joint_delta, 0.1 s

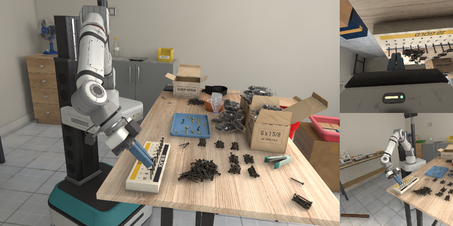R joints 47 44 81 54 53 -105, 625 -400 69, 62 28 -73, -41 91 0, 2. Torso joints 339. Base. Camera 969 -876 412, -48 81 -33, 85 52 4

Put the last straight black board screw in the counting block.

R500508503506494490498 B500500500
